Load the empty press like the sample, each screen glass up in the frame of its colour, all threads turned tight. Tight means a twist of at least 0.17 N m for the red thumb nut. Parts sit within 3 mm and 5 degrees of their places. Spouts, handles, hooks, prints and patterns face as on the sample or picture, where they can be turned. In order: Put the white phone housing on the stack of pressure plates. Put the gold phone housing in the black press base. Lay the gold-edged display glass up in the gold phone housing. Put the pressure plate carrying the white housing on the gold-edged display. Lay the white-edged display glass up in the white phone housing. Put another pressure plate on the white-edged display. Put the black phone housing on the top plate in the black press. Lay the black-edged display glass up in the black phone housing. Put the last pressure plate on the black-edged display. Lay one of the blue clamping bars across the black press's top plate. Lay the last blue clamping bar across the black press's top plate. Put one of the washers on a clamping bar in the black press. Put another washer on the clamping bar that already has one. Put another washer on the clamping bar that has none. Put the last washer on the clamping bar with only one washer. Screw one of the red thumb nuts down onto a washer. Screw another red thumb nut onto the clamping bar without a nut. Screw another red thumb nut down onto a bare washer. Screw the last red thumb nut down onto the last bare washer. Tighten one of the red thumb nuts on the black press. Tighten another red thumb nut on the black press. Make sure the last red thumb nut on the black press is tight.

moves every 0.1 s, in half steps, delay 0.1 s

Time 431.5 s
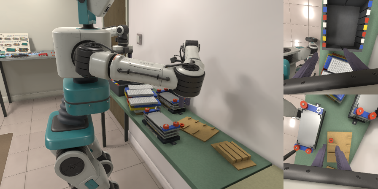C523 R551595453500600500579500561032e533540381 L469583557500600500576500564090e404530590

R501548502
R500526500
R499508498
hold
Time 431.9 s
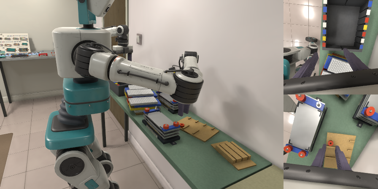C523 R552605453500600500576500565032e532545381 L469583557500600500576500564090e404530590

hold
R500508500
R500520500
R500536500
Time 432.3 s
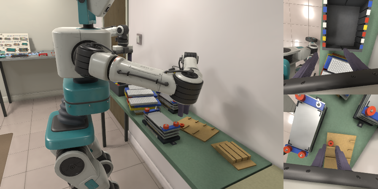C523 R551606453500600500576500565032e532545381 L469583557500600500576500564090e404530590

R502548499e497510499
R500552500e496516499
R500546500e496518499
R500538500
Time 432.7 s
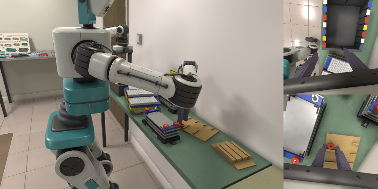C523 R552616453500600500576500565032e532548381 L469583557500600500576500564090e404530590

R500526500
R500514500
hold
hold
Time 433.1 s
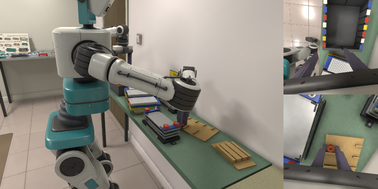C523 R552621453500600500576500565032e531551381 L469583557500600500576500564090e404530590

R500500500500498500488
hold
R500500500500500500500
hold
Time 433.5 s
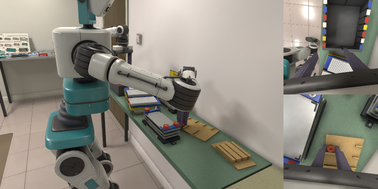C523 R552621453500600500576500565030e531551381 L469583557500600500576500564090e404530590

hold
hold
R500500500500500500495
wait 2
R500480500
R500458500
R500434500
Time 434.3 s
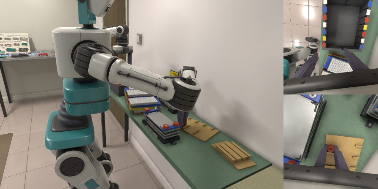C523 R552620453500600500576500565023e531550381 L469583557500600500576500564090e404530590

R500418500
R500408500
R498410501500496500500
R491426505500480500500
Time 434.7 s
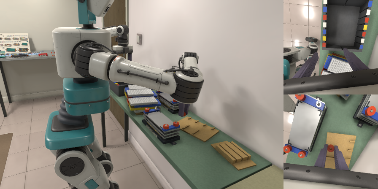C523 R552603453500600500576500565023e533543381 L469583557500600500576500564090e404530590

R481448508499460503500
R471470515499436503500
R464488519500418500500
R460498521500410500500
